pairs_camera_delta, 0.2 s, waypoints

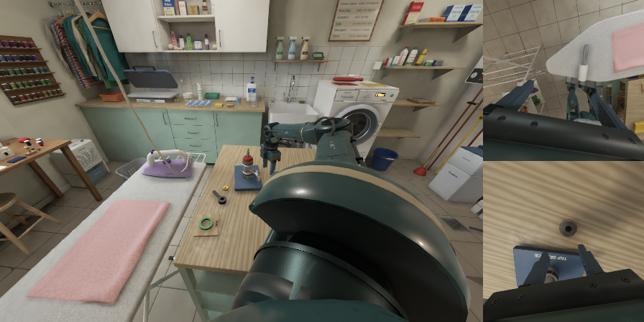R 136 39 815, 0 83 55, 39 51 -77, 55. L -515 197 -49, 0 84 55, 53 -47 71, 110. Base. Head -58 33. Camera 566, 0 -84 -55

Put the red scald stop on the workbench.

R: position x=-32 y=-40 z=-16 rotation rx=-0.5 ry=+3.8 rz=+2.5 | L: position x=+0 y=+0 z=+0 | base forward=+0 left=+0 turn_left=+0.0
